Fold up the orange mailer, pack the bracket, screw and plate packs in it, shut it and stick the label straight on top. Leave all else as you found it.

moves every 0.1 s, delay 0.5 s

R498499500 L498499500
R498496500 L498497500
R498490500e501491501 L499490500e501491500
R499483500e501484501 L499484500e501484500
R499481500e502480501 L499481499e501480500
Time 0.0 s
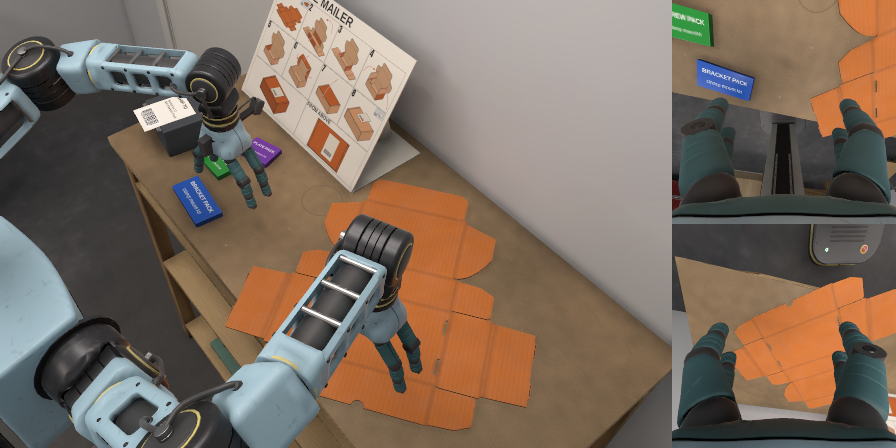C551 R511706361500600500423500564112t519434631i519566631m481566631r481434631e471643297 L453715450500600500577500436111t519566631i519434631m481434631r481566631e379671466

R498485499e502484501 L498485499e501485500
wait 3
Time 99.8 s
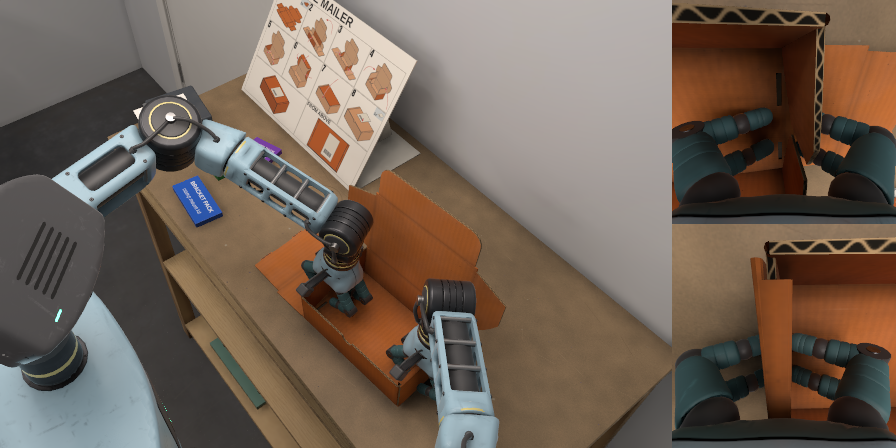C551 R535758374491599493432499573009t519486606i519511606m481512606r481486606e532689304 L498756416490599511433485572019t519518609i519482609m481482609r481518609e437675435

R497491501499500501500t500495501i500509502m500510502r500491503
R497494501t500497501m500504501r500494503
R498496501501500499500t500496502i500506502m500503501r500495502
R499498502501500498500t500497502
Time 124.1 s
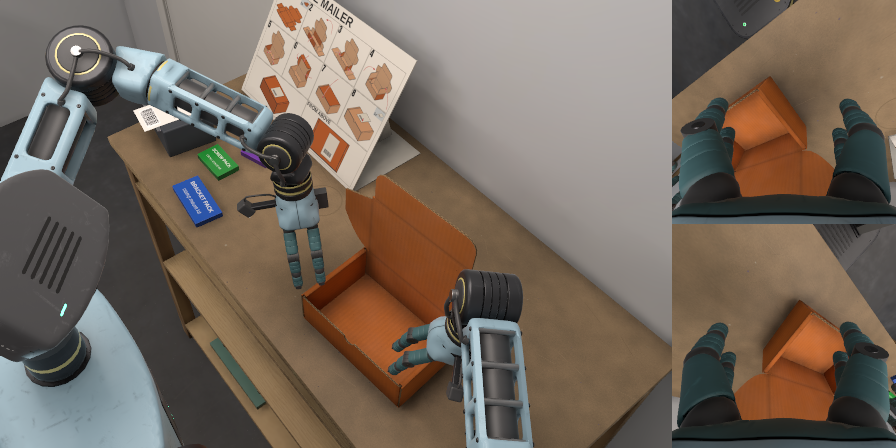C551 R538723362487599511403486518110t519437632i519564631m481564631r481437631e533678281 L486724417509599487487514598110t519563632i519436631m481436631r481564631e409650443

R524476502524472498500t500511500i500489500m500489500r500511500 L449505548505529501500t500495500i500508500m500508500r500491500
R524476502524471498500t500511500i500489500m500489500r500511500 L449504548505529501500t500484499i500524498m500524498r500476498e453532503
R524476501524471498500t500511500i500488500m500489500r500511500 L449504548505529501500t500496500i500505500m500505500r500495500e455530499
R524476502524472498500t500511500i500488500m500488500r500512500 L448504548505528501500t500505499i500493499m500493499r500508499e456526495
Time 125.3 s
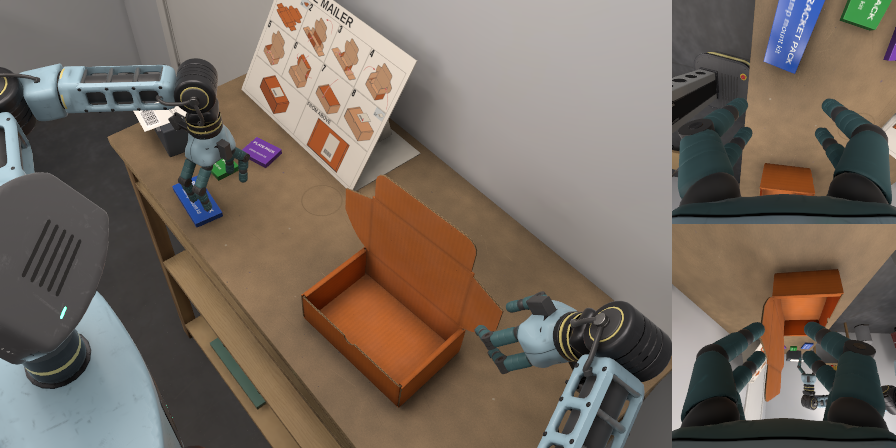C551 R562704369462576552423505436039t519473631i519528631m481529632r481471632e534681287 L441727460502600496569502573078t519548631i519453631m481453631r481547631e364674445

hold
hold
hold
hold
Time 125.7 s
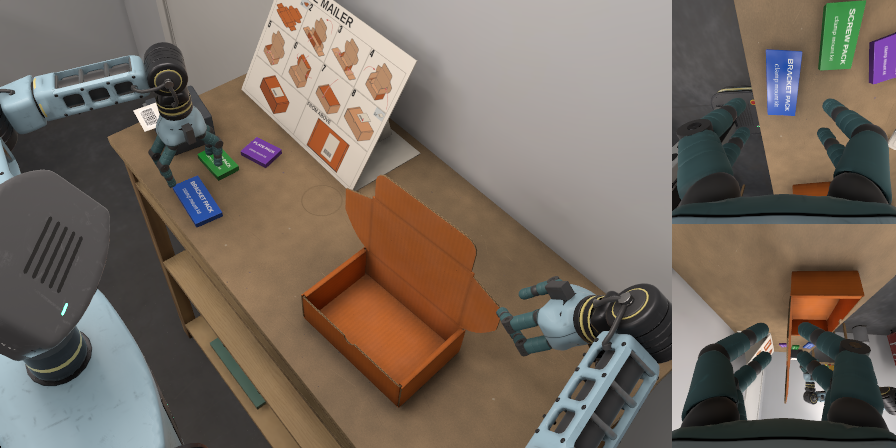C551 R565704373462576552424507436034t519474631i519525631m481525631r481475631e534680291 L428728472501600499585500553079t519548631i519452631m481452631r481548631e357679442

R499499498 L500498499
R499499498
R499499498 L500498499
hold
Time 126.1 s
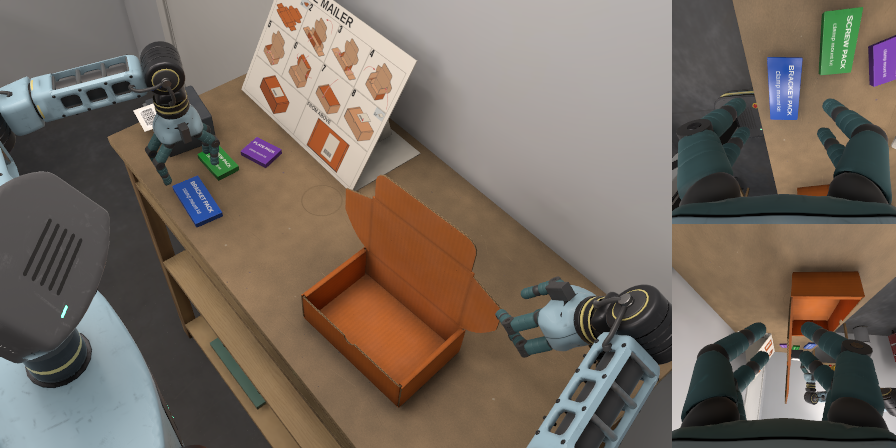C551 R566705374462576552424507436035t519474631i519526631m481526631r481474631e534680291 L428728472500600499585500553079t519548631i519452631m481452631r481548631e357679442

hold
hold
L500521499t500497500i500505500m500504500r500496500
L500542499t500494500i500510500m500510500r500490500
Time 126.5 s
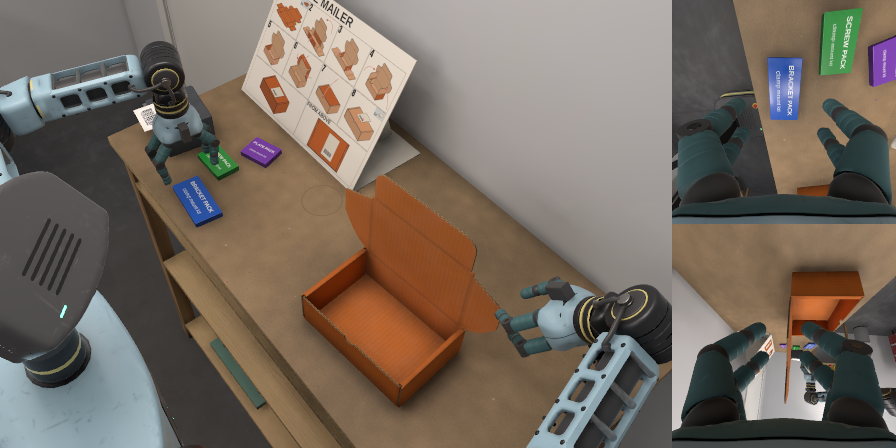C551 R566705373463576552424507436035t519474631i519526631m481526631r481474631e534680291 L428728472500600499585500553079t519548631i519452631m481452631r481548631e357679442

L500555498t500499500i500500501m500501500r500499500
L499555498i500497500
L499547498
L499538498
L499523499t500501500
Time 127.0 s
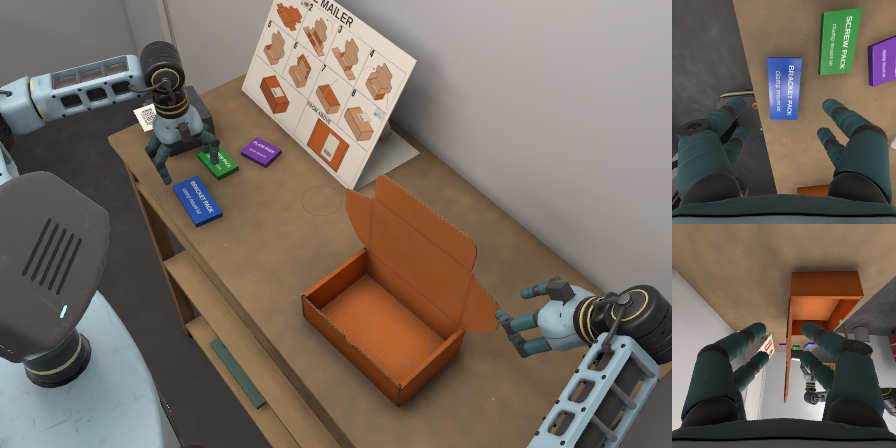C551 R566704373463576552424507436035t519474631i519526631m481526631r481474631e534680291 L428731472500600499585500553075t519547631i519455631m481453631r481546631e357680442

L499512499r500501500
hold
Lt500495500i500505500m500505500r500495500
Lr500495500
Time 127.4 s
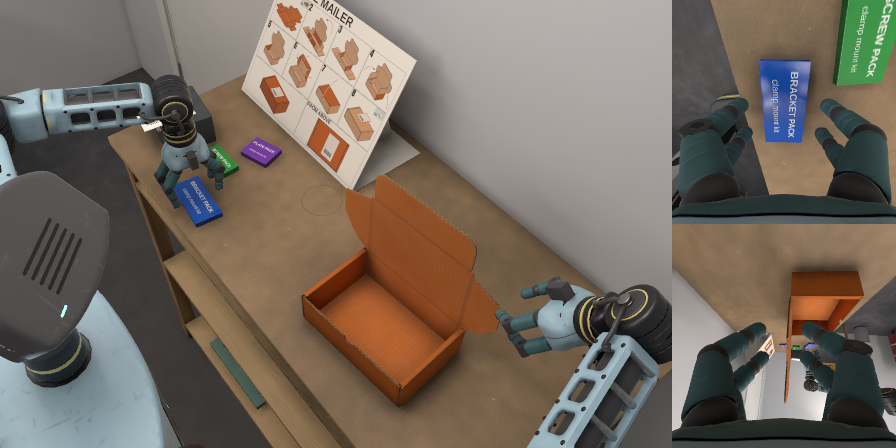C551 R566705373463576552424507436035t519474631i519526631m481526631r481474631e534680291 L428749472500600499585500553076t519546631i519454631m481454631r481546631e359681443

Lt500495500i500505500
Lt500495500i500505500m500505500r500495500
Lt500495500i500505500m500505500r500495500
Lt500495500i500505500m500505500r500495500
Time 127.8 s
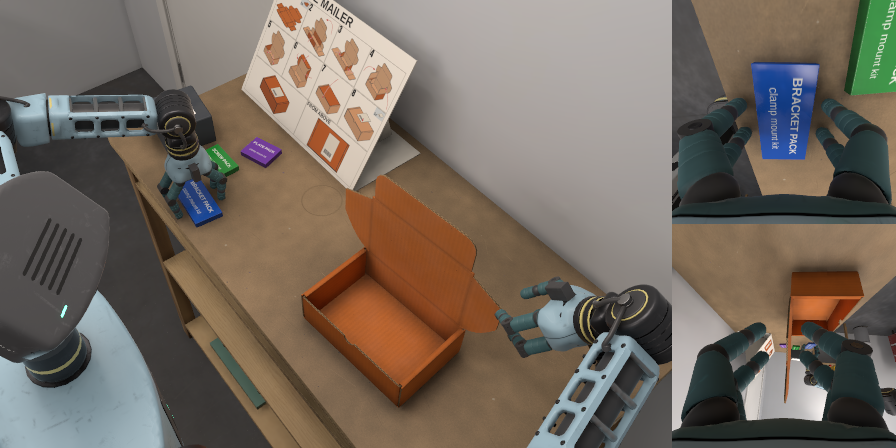C551 R566705373463576552424507436035t519474631i519526631m481526631r481474631e534680291 L428754472500600499585500553075t519546631i519454631m481454631r481546631e359681443

Lt500495500i500505500m500505500r500495500
Lt500495500i500505500m500505500r500495500
Lt500495500i500505500m500505500r500495500
Lt500499500i500502500m500502500r500499500
